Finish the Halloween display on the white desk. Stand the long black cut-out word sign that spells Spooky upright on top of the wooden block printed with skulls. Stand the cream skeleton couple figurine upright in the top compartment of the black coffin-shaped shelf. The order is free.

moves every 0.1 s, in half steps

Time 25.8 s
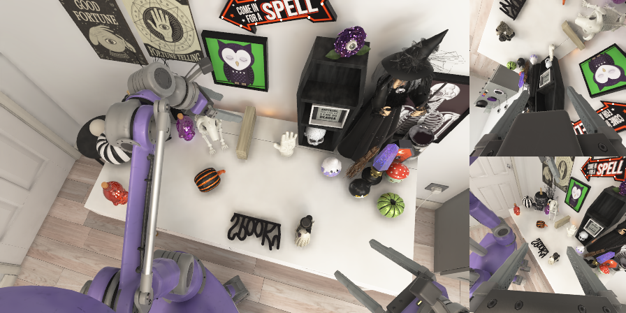C564 R543656266452564560579502561080e482647195 L482665361551581528444507583080e433649249

hold
R500506500 L500506500
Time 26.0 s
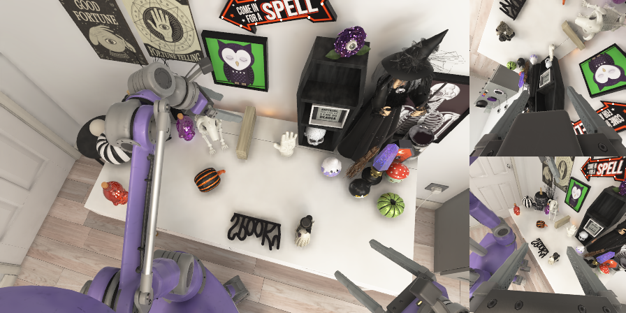C564 R543656266452564560579502561080e482647195 L482665361551581528444507583080e433649249

R497520499e500518500 L497520499e497514499
R497534499e504538500 L497534499e495532503
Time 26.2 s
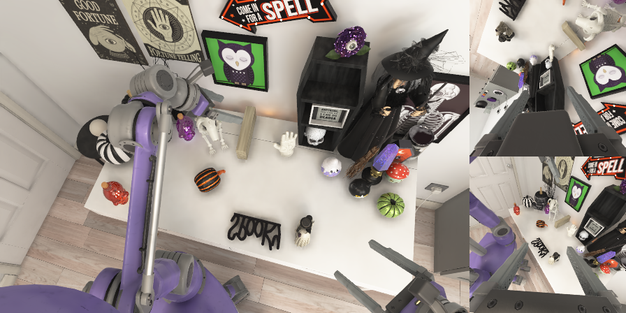C564 R543660266452564560579502561080e481648195 L482669361551581528444507583080e433649248

R496548497498500501500e507554501 L496546497498500501500e494546505
R494548496500500500500e507556501 L494548496500500500500e493548503
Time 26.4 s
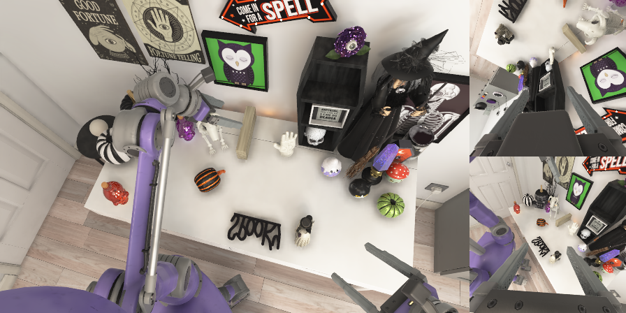C564 R542665265452564560579503561080e482654195 L481674360551582527444507583080e432654249

R501546502e504552500 L500548500e496546500
R507542505e507550501 L506542504e496544502
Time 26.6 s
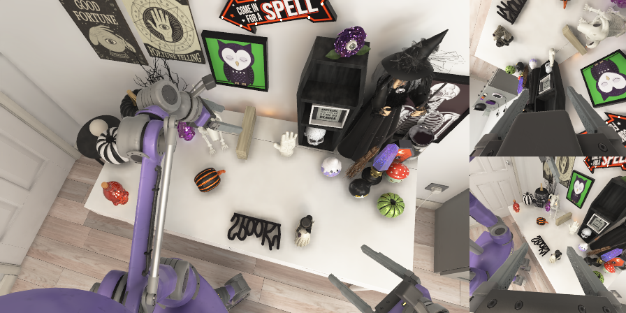C564 R542670266452564560579502561080e482659195 L481679361551581528444507583080e432659249

R505538502e507548501 L506538504e498542505
R499536498e505548502 L500536500e497542504
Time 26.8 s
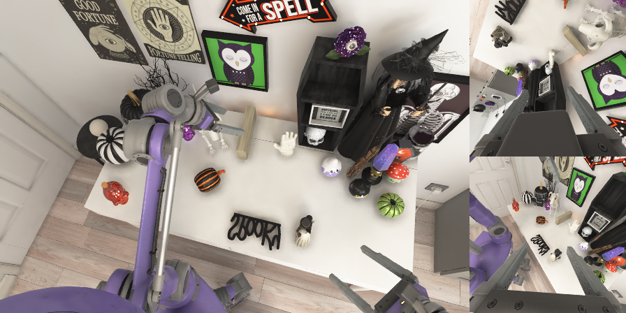C564 R543674266452564560579502561080e483665195 L482683361551582528444506583080e431664249

R497538499e504546500 L499538498e499542503
R501540502e503546501 L500540500e498542501
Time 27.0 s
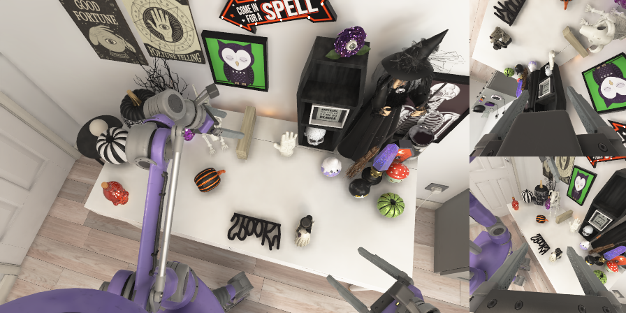C564 R542678266452564560579502561080e484670195 L481687361551581528444506583080e431669250

R503540501e504544500 L503540501e498542501
R503538501e503544501 L503538501e501540502
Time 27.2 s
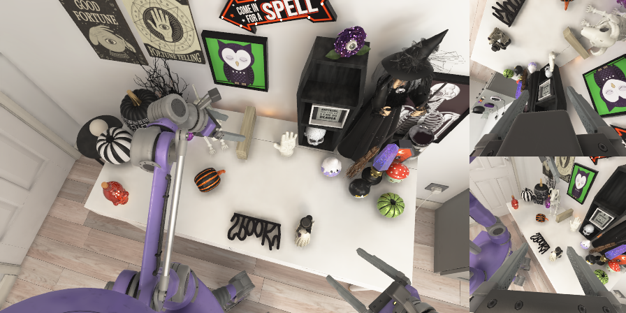C564 R543683266452564560579502561080e484674195 L482692361551581528444506583080e431673250

R500532500e505542502 L500532500e502540504
R500520500e508536503 L500522500e503532505
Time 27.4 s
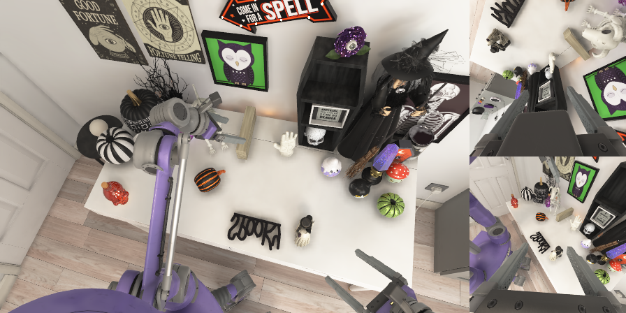C564 R543686266452564560579502561080e485679195 L482695361551581528444506583080e431677250

R500508500 L501508502
hold
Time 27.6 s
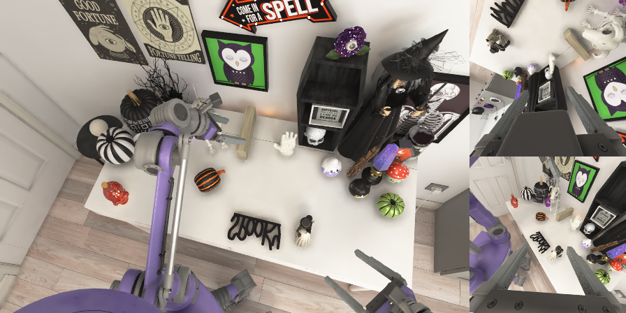C564 R543686266452564560579502561080e486682196 L482695361551581528444506583080e431679251

hold
hold
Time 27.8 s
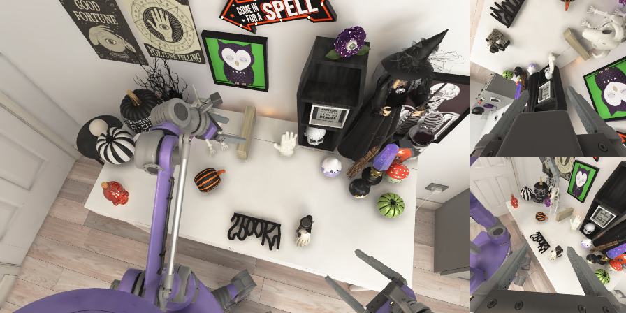C564 R543686266452564560579502561080e486681196 L482695361551581528444506583080e431679251

hold
L502506495501504502500
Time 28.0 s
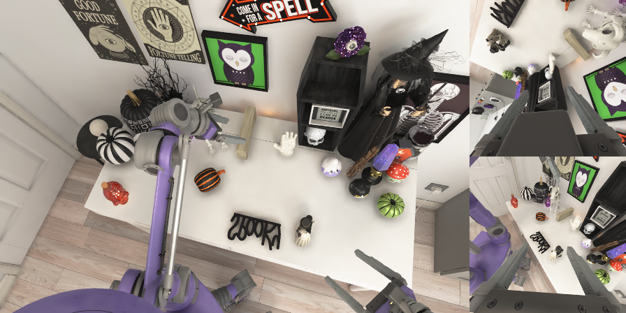C564 R543686266452564560579502561080e486681196 L482695361551581528444506583080e431679251

L506512490501510506500
L512522483502518513500
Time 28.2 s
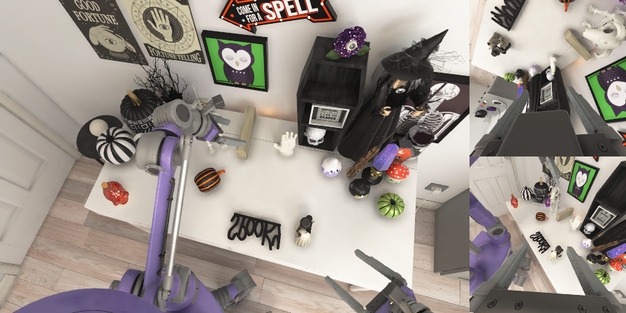C564 R543686266452564560579502561080e486681196 L483697360550583526448504585080e431679251

L516532477502526517500
L522542467502536523500
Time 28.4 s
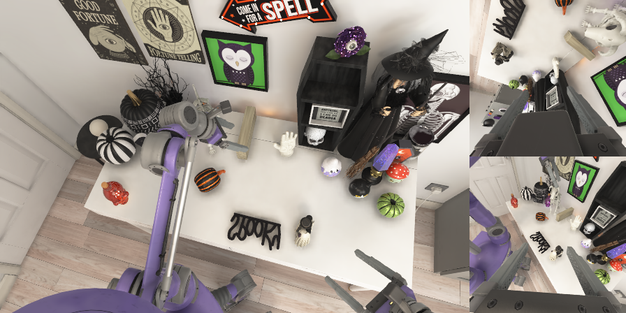C564 R543686266452564560579502561080e486681196 L485701357546586521458500591080e430679251

L526550461503544530500
L526556457505548533500
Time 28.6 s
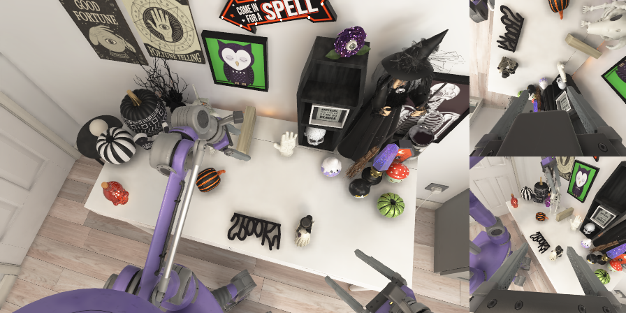C564 R543686266452564560579502561080e486681196 L487706352539591515474495596080e429679252

L526558457505550533500
R500500500502500499500 L523560456507550532500
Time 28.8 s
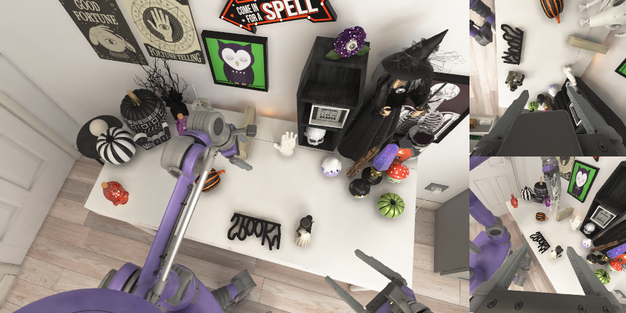C564 R543686266452564560579502561080e486681196 L490713348530595511493491599080e427678253

L521560456508550531500
L519562456510550531500
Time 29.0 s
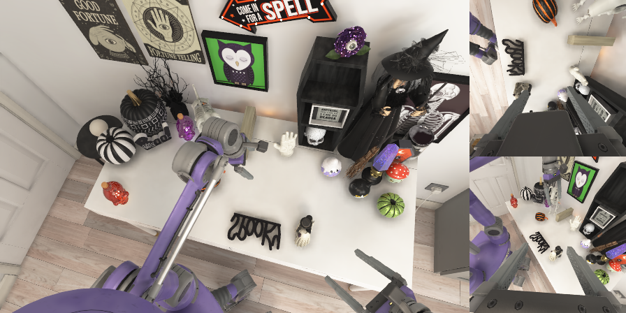C564 R543686266452563561579502561080e485681195 L492719343521597510513487598080e424678253

L519564456512550530500
L518566454514550529500
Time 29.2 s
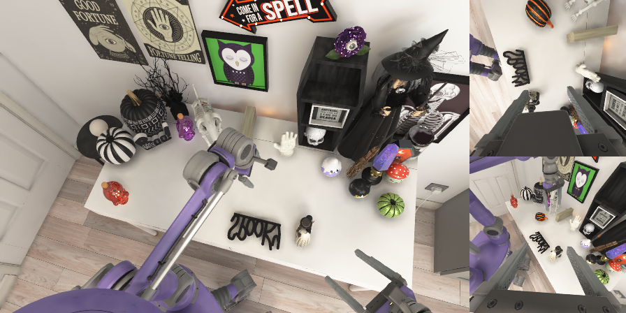C564 R543686266452564561579502561080e485681195 L494726338512599512532485593080e421678253

L518566454516550528500
L516568455517548527500
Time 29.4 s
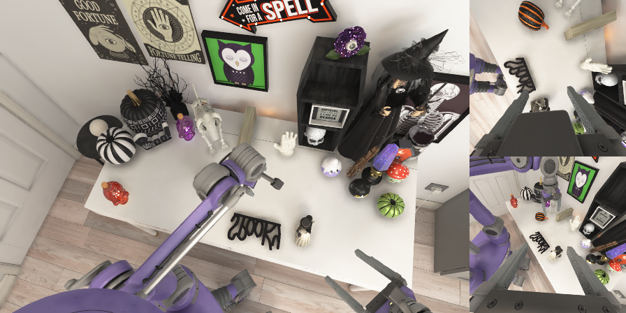C564 R543686266452564561579502561080e485681195 L496733333504599517550483585080e418678254

L514570455518548524500
L513572454518550524500
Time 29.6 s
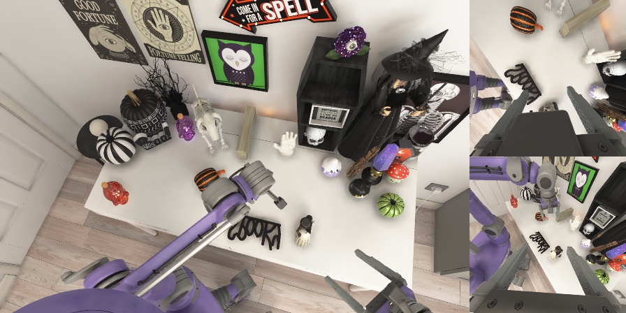C564 R543686266452564561579502561080e485681195 L497741329499597524566483573080e414678254

L512574452520550524500
L512576452524550522500
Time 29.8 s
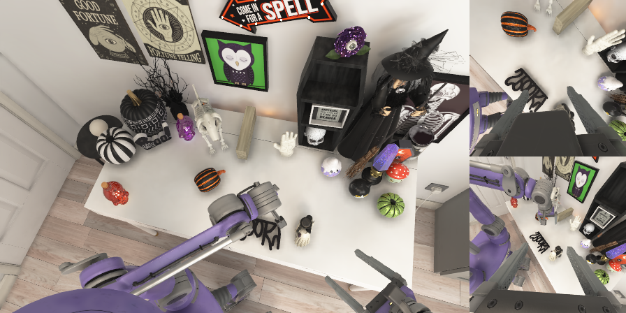C564 R543686266452564560579502561080e485681195 L499749323496595532580484558080e410679256

L511578450526548521500
L511580448527548520500
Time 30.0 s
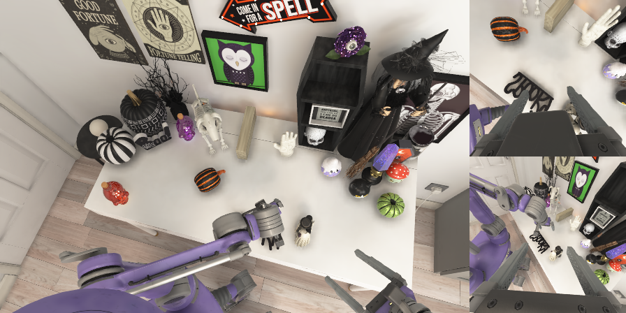C564 R543686266452564561579502561080e485681195 L500757318495590543590486541080e407679259

L510582446527548518500
L510584446528548516500
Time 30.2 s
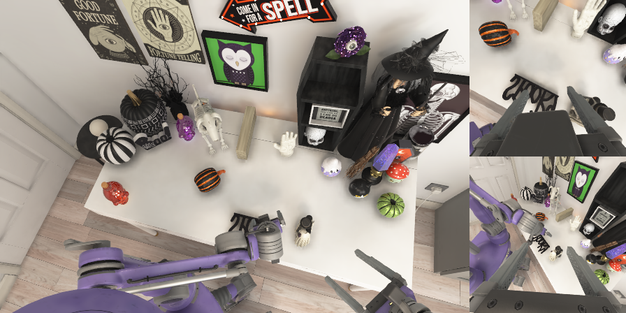C564 R543686266452564561579502561080e485681195 L501766312498585552597489522080e405679263

L509586445531548514500
L508588443532546511500
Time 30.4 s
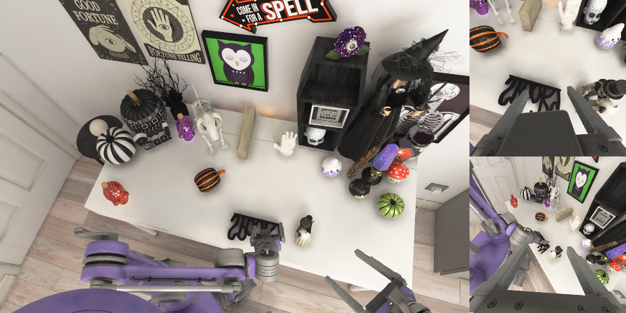C564 R543686266452564561579502561080e485681195 L502775306504578563600492504080e407679268

L507586446529544510500
L506574453526538508500
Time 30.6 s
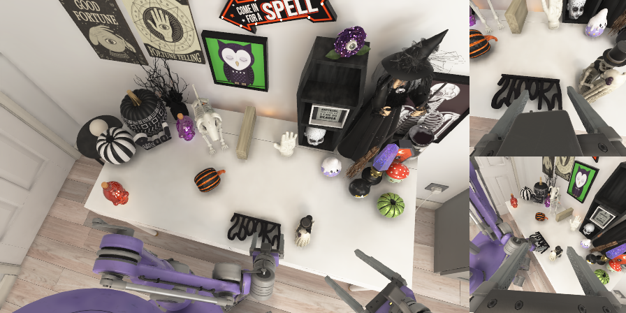C564 R543686266452564560579502561080e485681195 L503784301512571570599496487080e415678271

L502560459520530506500
L501542471512520503500
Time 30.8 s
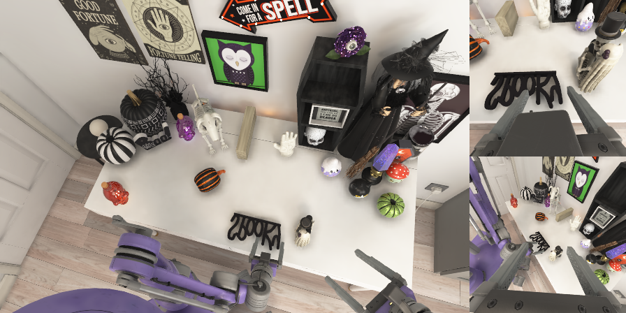C564 R543686266452564561579502561080e485681195 L503790297519565573597498477080e425678271

L500528482508512503500
L498514492503506501500
